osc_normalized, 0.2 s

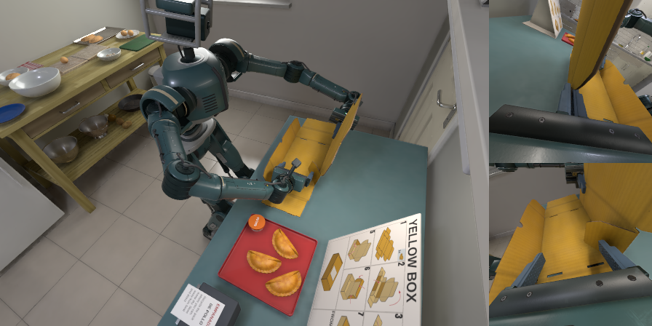R 499 -79 41, 4 90 -42, 100 -5 -1, 103. L 589 145 63, -7 -96 -27, -98 2 20, 2. Base. Camera 649 -699 755, -36 58 -73, 89 46 -7

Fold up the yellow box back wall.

[-0.134, -0.237, -0.004, -0.006, -0.015, 0.025, -0.88, 0.000, 0.000, 0.000, 0.000, 0.000, 0.000, 0.98, 0.000, 0.000, 0.000]
